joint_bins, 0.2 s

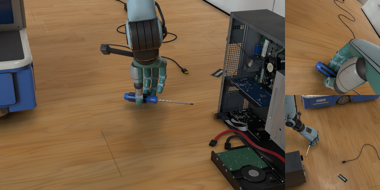R joints -68 99 8 65 -98 -37 13, 347 559 38, 0 0 -100, -90 43 0, 21, tips 19 37 148, 25 76 149, 4 75 149, -14 70 144, -33 73 130. Camera 1283 236 573, -83 29 -47, 32 95 3

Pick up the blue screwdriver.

128 120 131 136 131 128 125 16 127 124 130 128 130 128 128 128 128 128 130 128 128 128 128
